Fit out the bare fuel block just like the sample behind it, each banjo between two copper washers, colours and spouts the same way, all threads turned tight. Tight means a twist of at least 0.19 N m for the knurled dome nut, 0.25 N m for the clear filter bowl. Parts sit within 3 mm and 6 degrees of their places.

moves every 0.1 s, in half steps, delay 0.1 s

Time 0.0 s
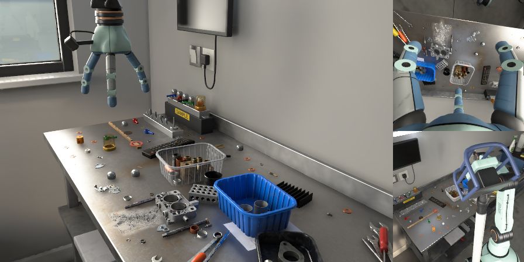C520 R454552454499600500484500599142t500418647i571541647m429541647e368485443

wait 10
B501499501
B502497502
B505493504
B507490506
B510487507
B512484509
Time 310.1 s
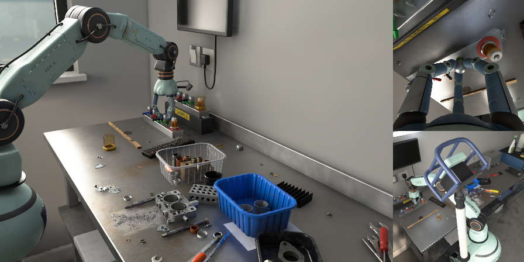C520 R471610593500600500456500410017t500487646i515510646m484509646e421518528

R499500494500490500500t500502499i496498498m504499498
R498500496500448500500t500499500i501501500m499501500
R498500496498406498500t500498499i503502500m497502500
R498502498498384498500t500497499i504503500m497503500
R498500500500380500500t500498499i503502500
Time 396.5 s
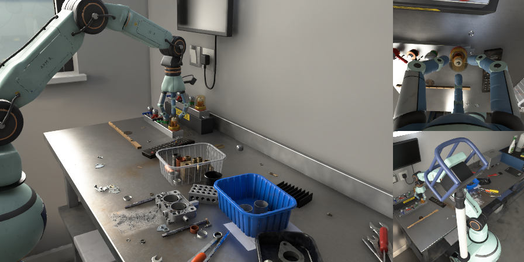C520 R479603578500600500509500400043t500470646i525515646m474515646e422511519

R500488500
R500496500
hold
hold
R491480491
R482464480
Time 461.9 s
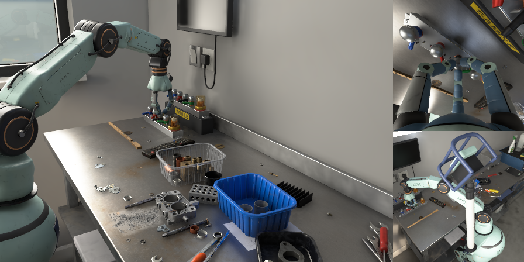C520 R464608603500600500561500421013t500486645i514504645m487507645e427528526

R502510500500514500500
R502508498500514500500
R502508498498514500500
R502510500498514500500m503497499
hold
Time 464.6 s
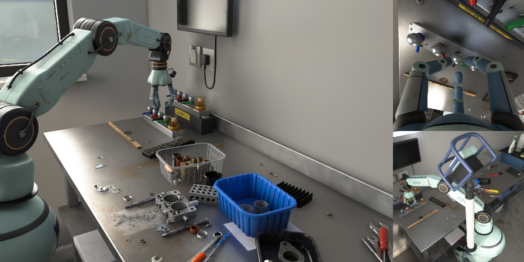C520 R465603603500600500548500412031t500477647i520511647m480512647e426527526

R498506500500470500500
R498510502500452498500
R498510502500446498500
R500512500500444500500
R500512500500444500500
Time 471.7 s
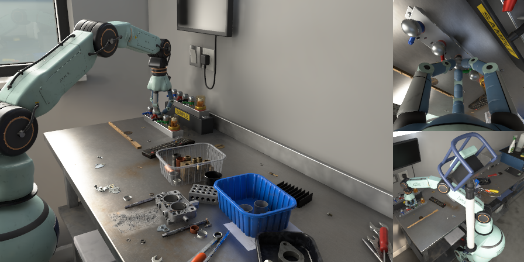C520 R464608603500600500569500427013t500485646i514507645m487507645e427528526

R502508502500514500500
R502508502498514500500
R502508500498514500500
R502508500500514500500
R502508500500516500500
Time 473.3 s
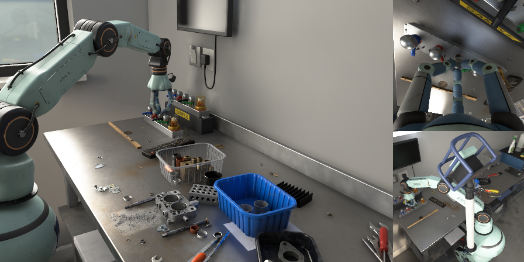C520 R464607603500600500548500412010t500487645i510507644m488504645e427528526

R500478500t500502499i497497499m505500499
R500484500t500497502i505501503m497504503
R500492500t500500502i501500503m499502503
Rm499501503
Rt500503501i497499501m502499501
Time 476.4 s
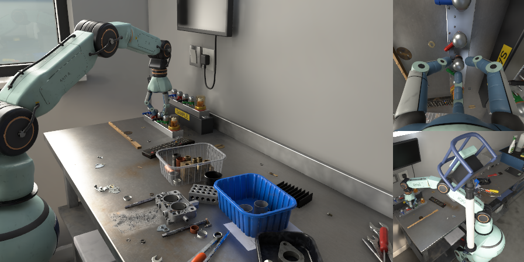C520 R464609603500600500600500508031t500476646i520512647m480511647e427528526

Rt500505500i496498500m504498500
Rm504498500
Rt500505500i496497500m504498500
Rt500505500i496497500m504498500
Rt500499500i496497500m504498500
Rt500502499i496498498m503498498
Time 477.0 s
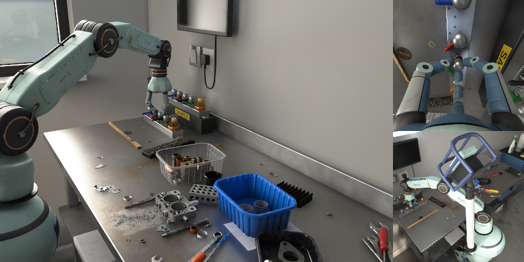C520 R464609603500600500600500508021t500482647i516509647m484509647e427528526

Rt500507496i491495495m508495495
Rt500512495i487493492m513493492
Rm513493493
Ri487493493
hold
Rm512492493
Rt500511495i487492493m513492493
Rt500518490i477487485m522486485
Rt500525485i469482476m531482476
hold
Rt500525485
hold
Rm530481476
hold
R500500500500504500500
R500500500500510500500
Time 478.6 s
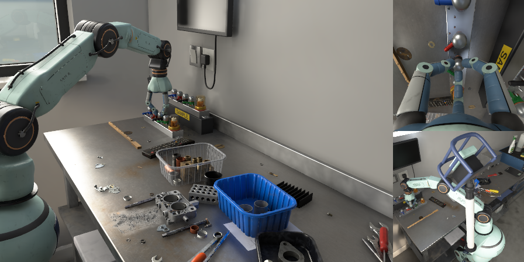C520 R464609603499600500600500507016t500484646i514508646m486508646e427529526

R500498500500514500500
R500498500500514500500
R500500500500514500500
R500500500500514500500
R500500500500514500500i468485476m528480477
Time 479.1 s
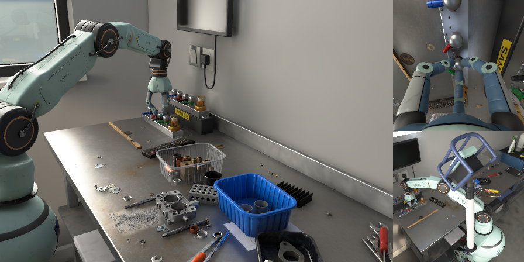C520 R464609603500600500600500495016t500484646i515506646m487509645e427529526

R500500500500514500500
R500500500500514500500
R500500502500514500500m527478477
R500500502500512500500
R500502500500508500500t500523486i467488476m526478477
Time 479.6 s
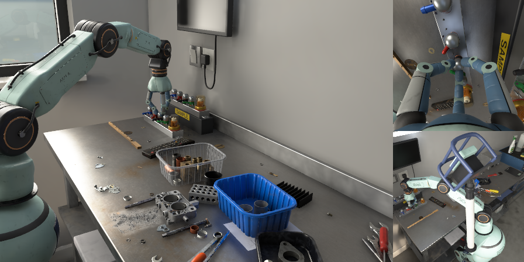C520 R464608603500600501598500482010t500488644i513504645m488507645e427528526

Rt500514492i474488482m524486482
R502510500500504500500t500512494i479491486m520488486
R502510500498506500500t500508497i483494491m515491491
R502510500498506500500t500504499i488497494m510494495
R502510500500508500500t500499501i493500498m504497498
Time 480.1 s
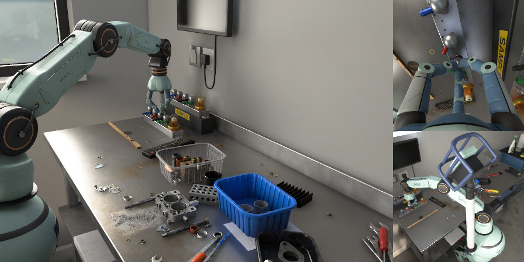C520 R464608603500600500597501477010t500489643i513504645m489508645e427528526

R502510500500510500500t500498501i495501498m502497498
R502510500498512500500
R502510500498514500500i495501498
R502510500500514500500m502496499
R500510500500514500500
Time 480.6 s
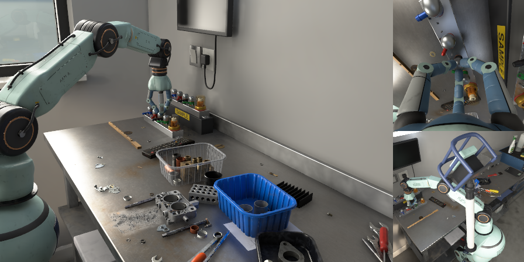C520 R464608603500600501594501467012t500487644i514504645m488508645e427528526

R500508500500514500500t500501500i496502499
R500510500498514500500
R500510500498514500500
R500508500500514500500
R500508500500514500500m501494499
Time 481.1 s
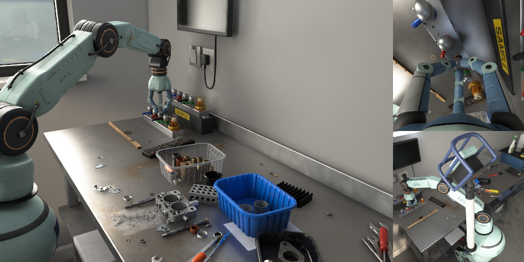C520 R464608603500600501589500455013t500486644i513505645m488509645e427528526

R500510500500514500500
R500510500500514500500
R500508500498514500500t500503499i497501499
R500508500498514502500
R502510500500514502500
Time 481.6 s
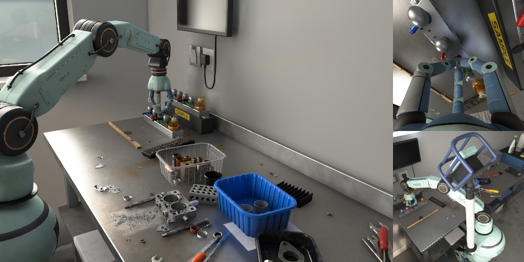C520 R464608603500600500583500444013t500486644i514505645m487508645e427528526

R502508500500514500500
R502508500500514500500
R502508500500514500500
R502508500500514500500i497501500
R500508500498514500500
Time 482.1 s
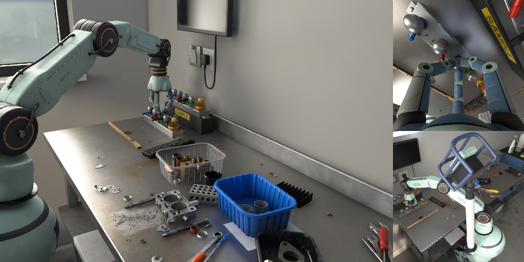C520 R464608603500600501575501433013t500486644i514505644m487508645e427528526

R500508500498514500500
R502510500500514500500
R502508500500514500500
R502508500500514500500
R502510500500514500500
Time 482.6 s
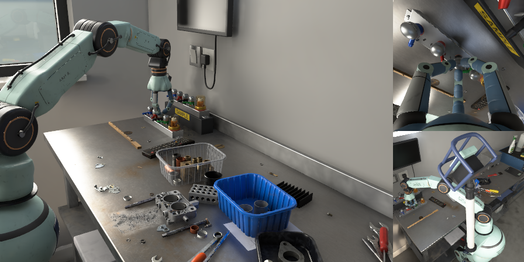C520 R464608603500600501565500424013t500486644i514505645m487507645e427528526

R502508500500514502500i498500500
R502508500500514502500
R502508500498514500500
R500508500498514500500
R502508500500514500500
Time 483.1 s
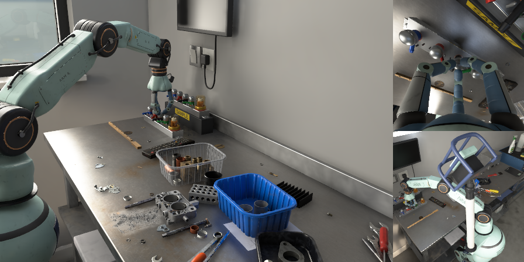C520 R464608603500600500555500416013t500486644i515504645m487507645e427528526

R502508500500514500500
R502508500500510500500
hold
hold
R500500500
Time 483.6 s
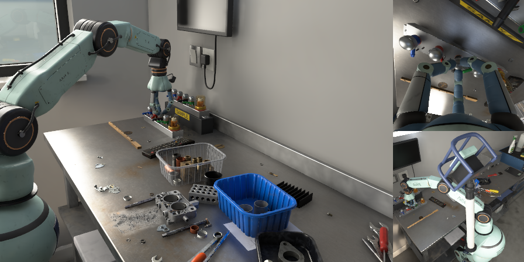C520 R464608603500600501547501412013t500486644i515504645m487508645e427528526

hold
Ri497502499m502496498
R502504500
R500500500
Ri498500500m503498499
Rt500503499
Ri497498499
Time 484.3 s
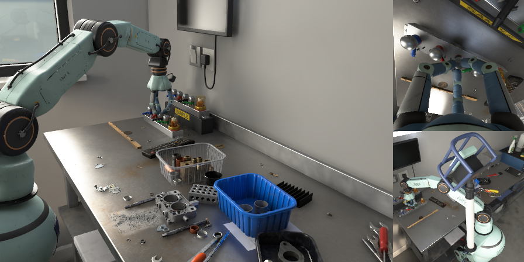C520 R464608603500600501547501412011t500488644i514505646m487505645e426528526

Rm503499499
Rt500501500i499500500m501500500
Rt500499500i501501500m499500500
Rt500496500i503502500m497502500
Rt500495500i504503500m496502500
Ri503502500
Ri503502500m498502500
Rt500497502i502502501m498503501
Rt500496502i502503501m498503501
Rt500496502m498503501
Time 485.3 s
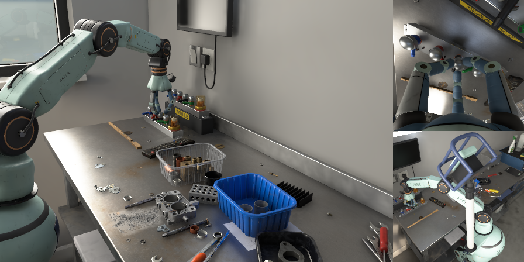C520 R464608603500600501547501412022t500482645i518508646m483508645e427528526

Rt500497501
Ri500501500
Ri500501500
R500500500500498500500
R500506500500472500500
R502514500500440500500
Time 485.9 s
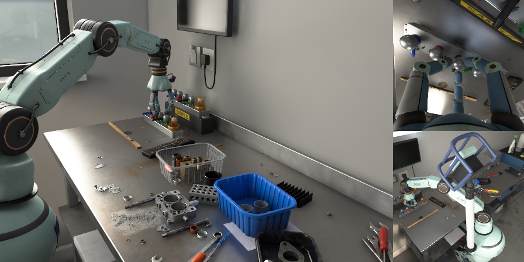C520 R464608603500600501550501414028t500478647i519511646m481511646e426528526

R502516498498422500500
R502510498498420498500
R500508500500418498500
R500506500500422500500t500503500i497498500m502499500
R500504500500446500500t500505500i496498500m503498500
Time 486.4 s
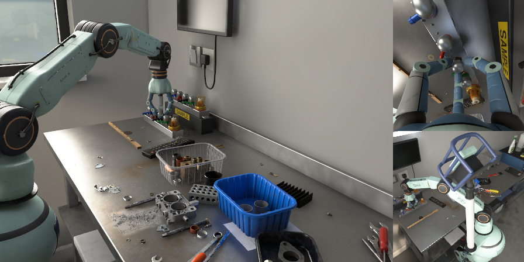C520 R464611603500600500595500470028t500478647i519511646m481511646e427529526

Ri496498500
Rt500505500i496498500m505501501
Rt500500499i500500499m504500501
Ri501500500m505500501
Rt500505498i495497498m504499498
Rt500509497i490494496m508496495
Rt500511496i488493494m510495493
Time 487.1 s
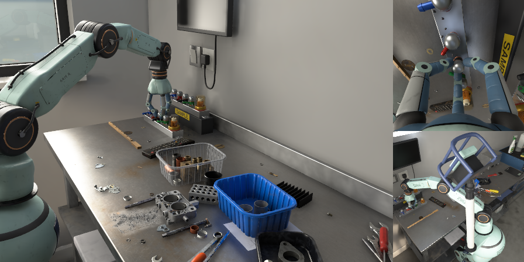C520 R464611603500600500599500485020t500482646i516509646m485507647e427529526

Ri489494495
R502500500t500515493i483490490m517491490
Rt500520489i477486485m522488485
Rt500523487i475484482m525486482
Rt500525485i472483479m528484479
Rt500527484i470481476m530483476
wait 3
R502498500500502500500
R502498500500506500500
R502500498500510500500
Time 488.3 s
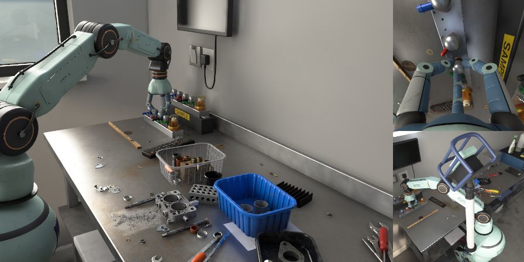C520 R464612603500600500599500484016t500483646i513508646m485506645e427529527

R502500500500514500500
R502498500500514500500
R502498500500514500500
R502500500500514500500
R502498500500514500500m528481477
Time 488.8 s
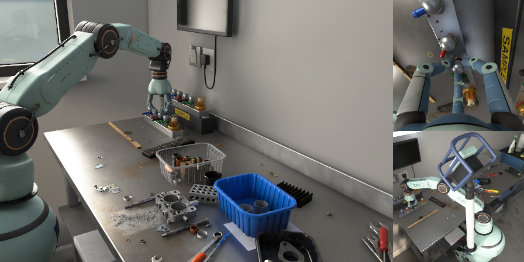C520 R464612603499600500596501472016t500483646i514507646m486507645e427529526

R502498500500516500500
R502498500500516498500
R502498500500514498500
R502498502500510500500i468485476m526480477
R502498502500508500500
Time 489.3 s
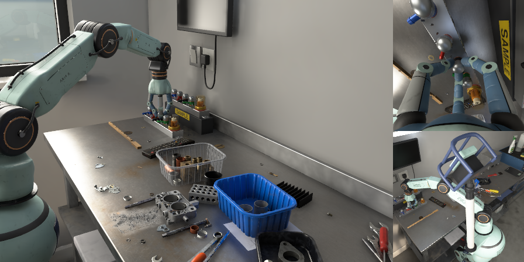C520 R464612603500600500592500460016t500483646i516505646m487508645e427529526

R502498502500506500500i467486476m525478477
R502498502500506500500
R502498502500506500500
R502498500500506498500i467487476m525477477
R502498500500506498500
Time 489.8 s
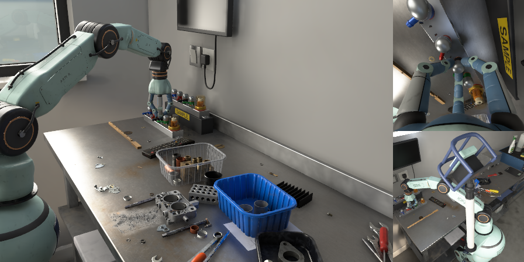C520 R464612603499600500590501456016t500483646i516505646m487508645e427529526

R502498502500506500500
R502498502500506500500i466488476m524476477
R500500500500500500500
hold
hold
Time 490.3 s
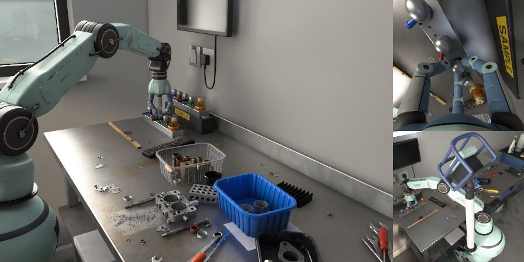C520 R464612603500600500589500455016t500483646i515506646m487507645e427529526

hold
hold
R500500500500500500500t500522488i473488482m522481482
R500500500500498500500t500509496i488496495m508492495
R500500500500496500500t500499500i501500500m499500500
R500500500500496500500t500497500i502501500m497501500
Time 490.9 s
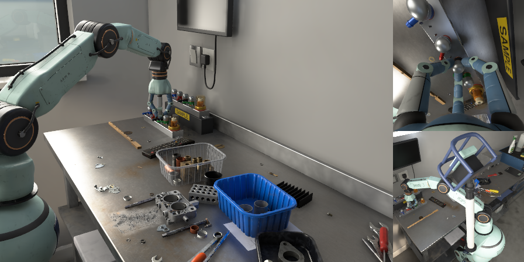C520 R464611603500600501590501456017t500483646i516506646m486508645e427529526

R500500500500496500500t500496500i503502500m497501500
hold
R500500500500498500500
R500498500i501502500m499501500
R500494500m498502501
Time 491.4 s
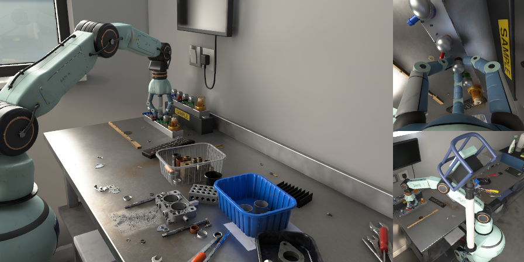C520 R464611603500600501591501459025t500478646i519508646m483509646e427529526

R500490500i500502500
R500484500t500499500i500502500
R500478500m499501500
R500476500
R500480500
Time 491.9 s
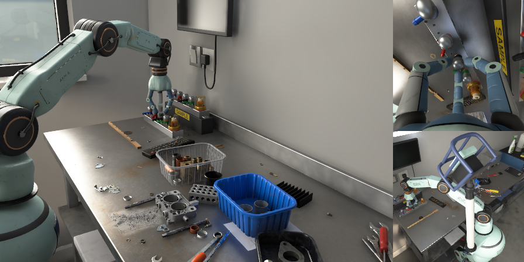C520 R464607603500600501591501459028t500478646i519511646m481511646e427528526

R500488500
hold
hold
hold
R500474500498476498500
R498448498498450498500t500494500i506503500m494503500
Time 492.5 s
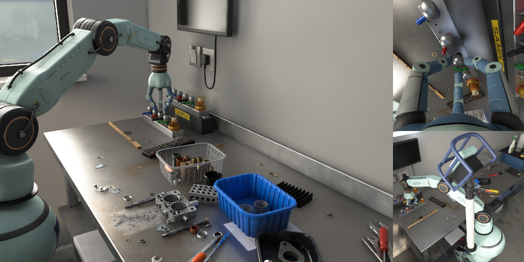C520 R464605603500600501591501459028t500477646i519511646m481511646e427527525

R492440495498434500500t500482500i516509500m484509500
R487438493500424500500t500476500i522513500m478512500
R479440488500418500500t500481500m482510500
R472448481498420500500
R462458476500420500500
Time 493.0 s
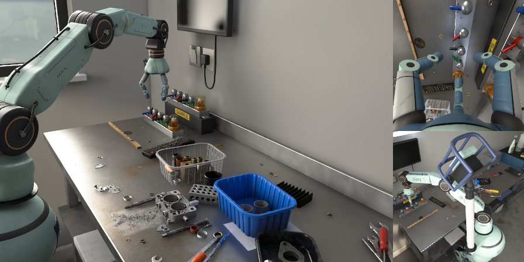C520 R462590601500600500598500521071t500456647i537522647m463521646e424521522

R455470471500420500500
R451482469498420498500
R445492469498420500500
R445498467498420500500
R447500467500420500500
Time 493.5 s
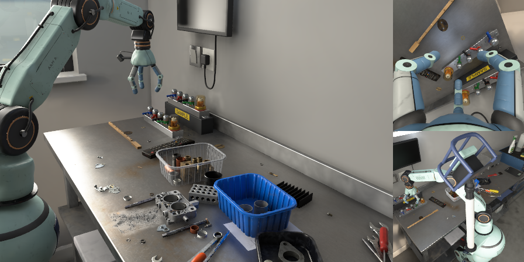C520 R449582593501600500556499583079t500452647i541524646m459524646e417507513

R449500467500424500500
R455500471498434500500
R475500486498462500500
R492500495
hold
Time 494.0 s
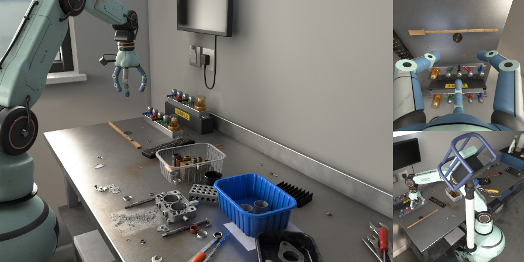C520 R437582586501600501498500600079t500452647i542524646m459524646e411498505

R500500500
hold
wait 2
R500500502
hold
hold
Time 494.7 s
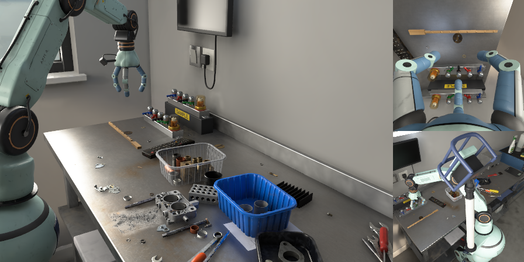C520 R437582586500600500497500600079t500452647i542524646m459524646e411498505

hold
hold
hold
hold
hold
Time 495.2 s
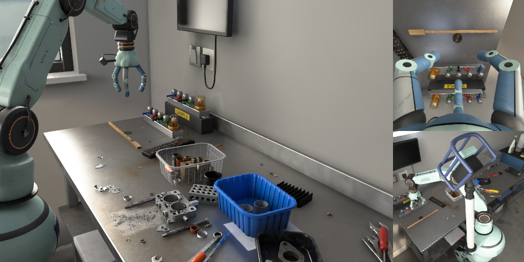C520 R437582586500600500497500600079t500452647i542524646m459524646e411498505

hold
hold
hold
hold
hold
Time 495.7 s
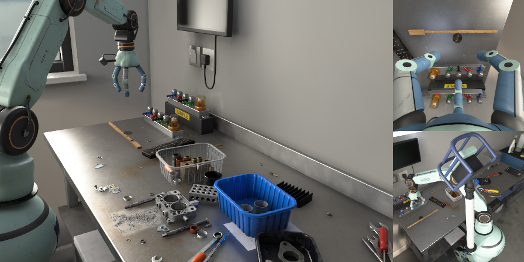C520 R437582586500600500497500600079t500452647i542524646m459524646e411498505

done
